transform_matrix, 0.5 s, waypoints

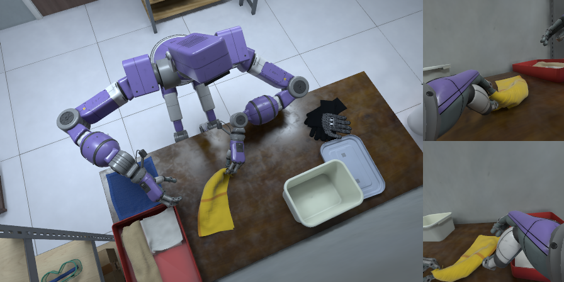R 540 -197 162, 14 71 -69, 99 -6 14, 60, tips 15 9 125, 24 84 125, 6 84 125, -10 40 66. L 502 34 33, 38 -49 -78, -91 -2 -42, 0, tips 15 -45 122, 24 -57 125, 6 -51 123, -10 -43 56. Base. Camera 768 -129 1200, -33 11 -94, 33 94 0
right matrix: -0.057 0.989 0.137 0.540 0.701 -0.058 0.711 -0.197 0.711 0.137 -0.689 0.162; gripper: 0.060; thumb: 0.015 0.009 0.125; index: 0.024 0.084 0.125; middle: 0.006 0.084 0.125; ring: -0.010 0.040 0.066
left matrix: -0.192 -0.906 0.378 0.502 -0.871 -0.020 -0.492 0.034 0.453 -0.424 -0.784 0.033; gripper: 0.000; thumb: 0.015 -0.045 0.122; index: 0.024 -0.057 0.125; middle: 0.006 -0.051 0.123; ring: -0.010 -0.043 0.056
base: 0.000 0.000 0.000

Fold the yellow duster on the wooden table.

right thumb: 0.015 0.010 0.125; middle: 0.006 0.083 0.125; ring: -0.010 0.040 0.065
left matrix: -0.276 -0.903 0.330 0.507 -0.848 0.068 -0.526 0.086 0.453 -0.425 -0.784 0.033; thumb: 0.016 -0.053 0.119; index: 0.022 -0.050 0.123; middle: 0.006 -0.050 0.123
base: 0.000 0.000 -0.001
